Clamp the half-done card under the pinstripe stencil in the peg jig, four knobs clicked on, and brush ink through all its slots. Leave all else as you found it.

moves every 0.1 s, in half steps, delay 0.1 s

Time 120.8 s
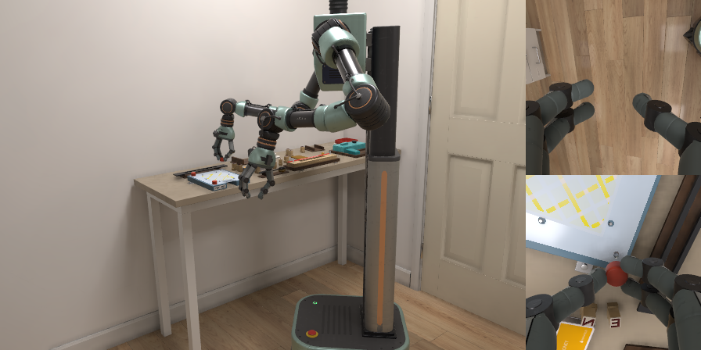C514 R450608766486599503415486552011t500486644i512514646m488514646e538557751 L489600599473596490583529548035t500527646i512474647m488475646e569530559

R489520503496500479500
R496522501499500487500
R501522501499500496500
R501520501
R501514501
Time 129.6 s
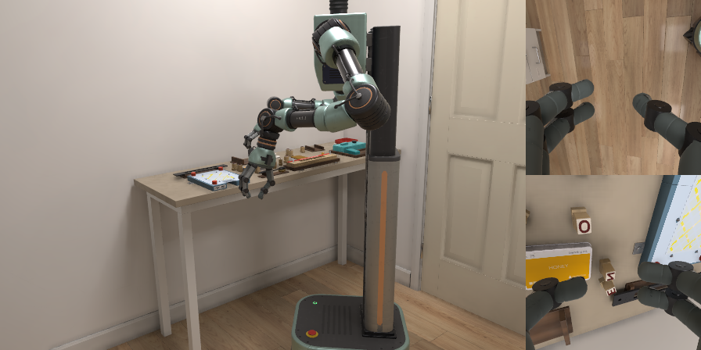C514 R485602772455589494438464430041t500470630i512527631m488527631e591553779 L490600599473596489583529548035t500527646i512474647m488475646e569530559

R535500501513466499500i500501500m500501500
R535498501513466499500
R535498501513466499500
R534500500513468499500
R535500498511468497500
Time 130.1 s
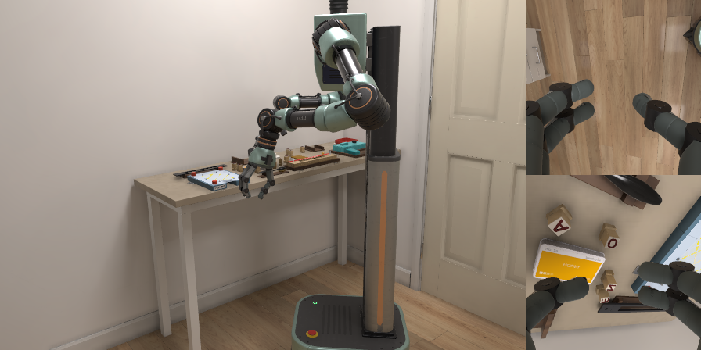C514 R495601772458590490465474410040t500471629i512528631m488528631e598544788 L490600599473596489583529548035t500527646i512474647m488475646e569530559

R534498500510466499500
R533498498510466499500
R534500500511466497500
R534498500511466497500
R534498500511466497500
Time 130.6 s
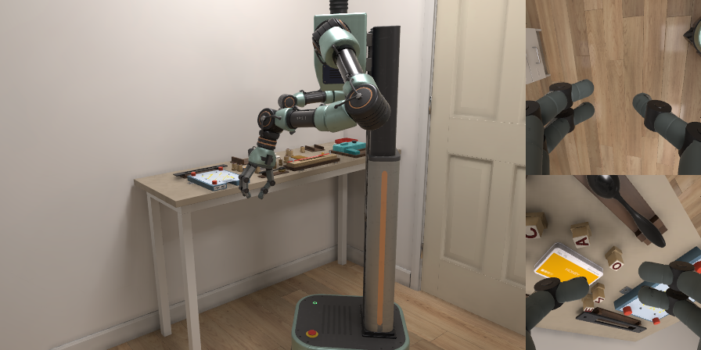C514 R504602772464592488495485401040t500471629i512528631m488528631e602535796 L490599599473596489583529548035t500527646i512474647m488475646e569530559

R533498498510464499500
R533498498508466497500
R533500498510466496500
R531500500510464496500
R530498498508464497500
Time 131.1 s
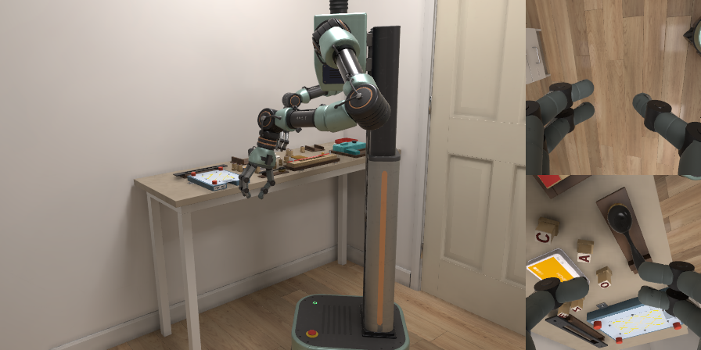C514 R513602772471595486528494404040t500471629i512528631m488528631e602523804 L490599599473596489583529548035t500527646i512474647m488475646e569530559

R530498498507466496500
R527500498507472496500
R521500498506478497500
R516498499503482497500
R510498499501490499500
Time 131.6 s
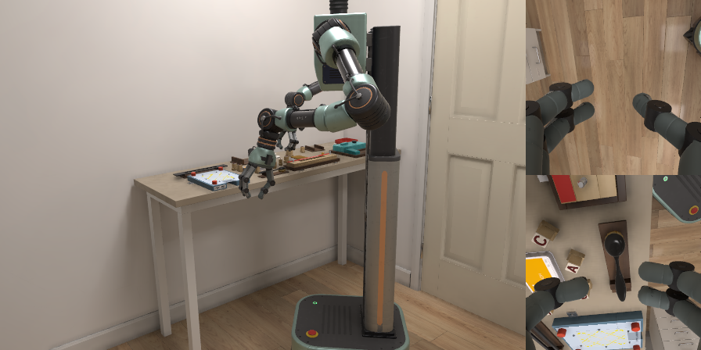C514 R521602771478596485554500416040t500471629i512528631m488528631e600514810 L490599599473596489583529548035t500527646i512474647m488475646e569530559

hold
hold
hold
hold
R496512499
R492526497
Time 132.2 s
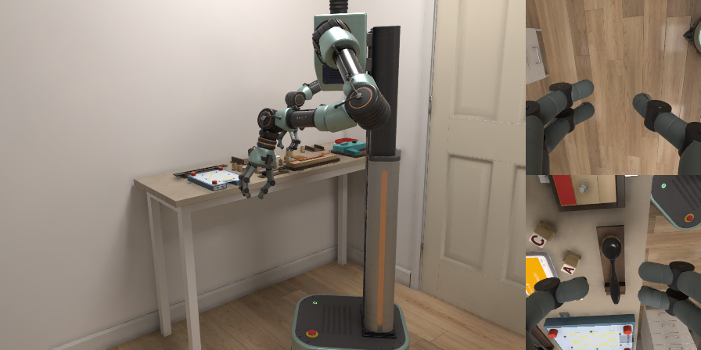C514 R522602771479597485558500419040t500471629i512528631m488528631e599512811 L490599599473596489583529548035t500527646i512474647m488475646e569530559

R489540492500498500500
R484550487
R484548487
R486544492
R493536496
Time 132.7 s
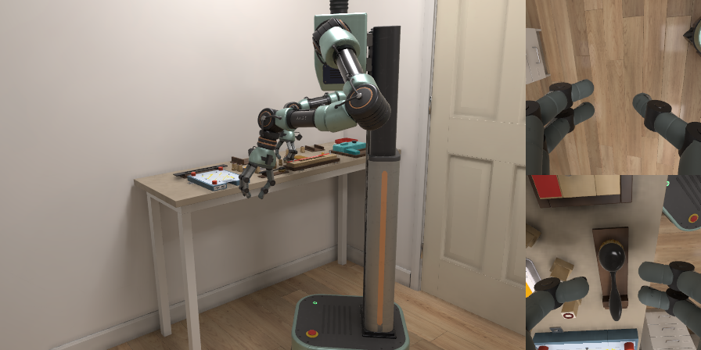C514 R518614769479597484559499419040t500471629i512528631m488528631e606538789 L490599599473596490583529548035t500527646i512474647m488475646e569530559

R497528497
R500524500
R500524500
R500524500
R500522500
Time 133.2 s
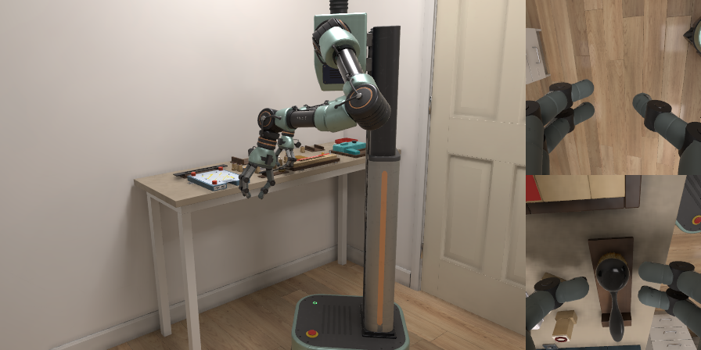C514 R517622768479597485559500419040t500471629i512528631m488528631e606546780 L490599599473596489583529548035t500527646i512474647m488475646e569530559

R503512500
R503502500500498500500
hold
hold
hold
hold
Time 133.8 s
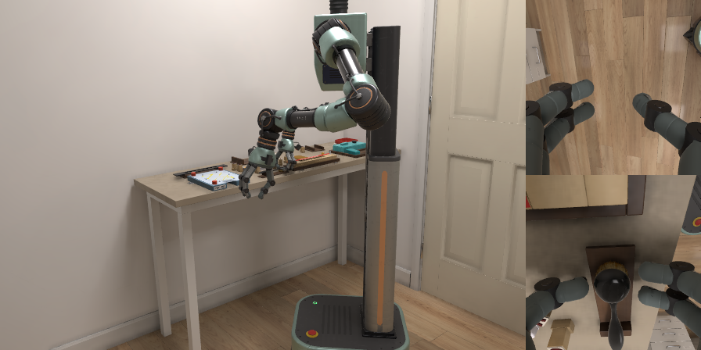C514 R517625768480597484560500420040t500471629i512528631m488528631e606548778 L490600599473596489583529548035t500527646i512474647m488475646e569530559

R499498501
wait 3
Rt500505500i500495500m500495500
hold
Ri500495500m500495500
Rt500502500i500495500m500495500
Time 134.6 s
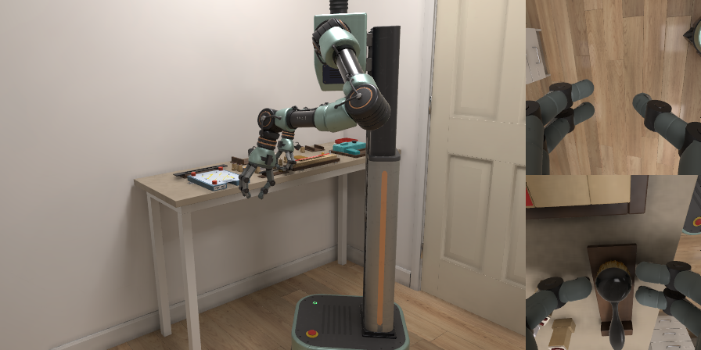C514 R517625768480597484560500420033t500475629i512525631m488525631e605548778 L490600599473596489583529548035t500527646i512474647m488475646e569530559

Rt500502500i500495500m500495500
Rt500502500i500495500m500495500
Rt500503500i500495500m500495500
Rt500499500i500499500m500495500
Rt500501499i500498499m500498499
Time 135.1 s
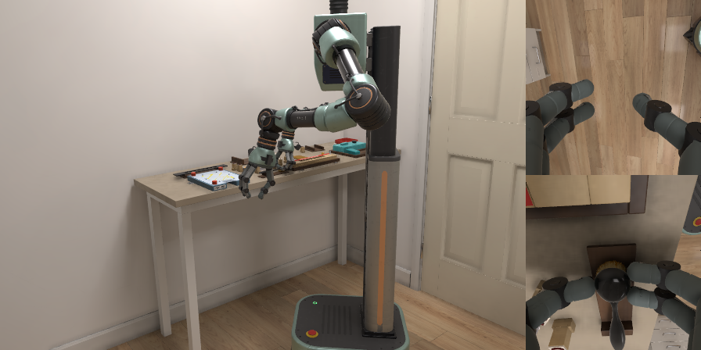C514 R517625768480597484560500420024t500477630i512519631m488518631e605548778 L490599599473596489583529548035t500527646i512474647m488475646e569530559

Rt500508496i500494497m500495497
Rt500514493i500489495m500491495
Rt500511494i500492496m500493496
R500492500t500511495i500490496m500491496
R500476500
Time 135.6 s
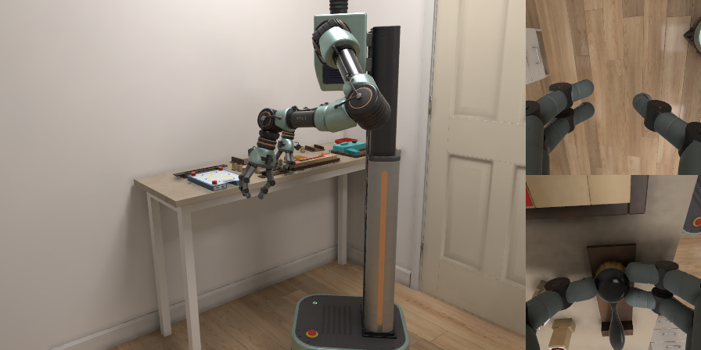C514 R517625768480597484560500420021t500479628i512518630m488517630e605548778 L490600599473596489583529548035t500527646i512474647m488475646e569530559

R501460501
R506450503
R509442506
R509434508500502500500
R510430510500504500500
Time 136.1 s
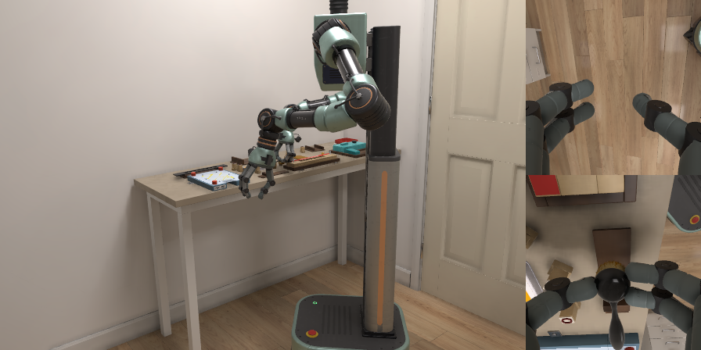C514 R517614769480597485560500420021t500479629i512517631m488516630e606539788 L490600599473596489583529548035t500527646i512474647m488475646e569530559

R511442514500514497500
R510460521499526493500
R507480524497534492500
R504494524497536492500t500511495i500489494m500490495
R504502524500536492500
